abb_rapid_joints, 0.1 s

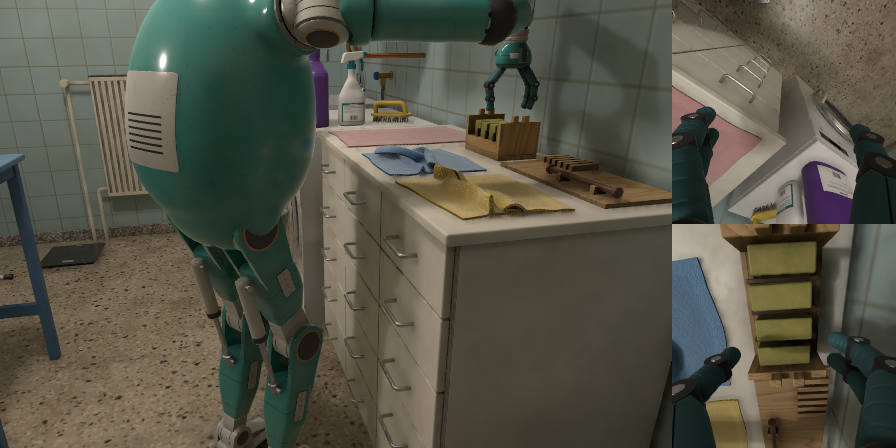R joints 74 63 -49 66 82 -99 54, 553 -396 995, 1 0 -100, 80 -60 1, 86, tips 0 -52 146, 12 51 147, -12 51 147. L joints 72 80 -49 122 92 -93 -31, 400 273 1030, 14 0 -99, 0 100 0, 126, tips 0 75 145, 12 -74 147, -12 -74 147. Torso joints 487. Base. Camera -716 -889 1133, 72 61 -34, 64 -77 -1
T_ROB_R: MoveAbsJ [74.0,62.7,-49.4,66.4,81.7,-99.3,54.4], vmax, fine, tool0;
T_ROB_R: g_MoveTo 86.1;
T_ROB_R: Set_thumb [0.0,-52.3,145.9];
T_ROB_R: Set_index [11.5,50.6,147.0];
T_ROB_R: Set_middle [-11.5,51.3,146.8];
T_ROB_L: MoveAbsJ [72.2,79.8,-49.5,122.1,92.3,-92.8,-30.5], vmax, fine, tool0;
T_ROB_L: g_MoveTo 126.1;
T_ROB_L: Set_thumb [0.0,75.1,145.5];
T_ROB_L: Set_index [11.5,-74.0,146.6];
T_ROB_L: Set_middle [-11.5,-74.0,146.6];
Set_torso [486.7];
Set_base [0.0,0.0,0.0];

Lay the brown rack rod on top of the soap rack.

T_ROB_R: MoveAbsJ [70.1,69.5,-46.9,72.7,84.3,-99.8,54.0], vmax, fine, tool0;
T_ROB_R: g_MoveTo 64.8;
T_ROB_R: Set_thumb [0.0,-41.2,145.9];
T_ROB_R: Set_index [11.5,40.3,147.0];
T_ROB_R: Set_middle [-11.5,40.4,146.9];
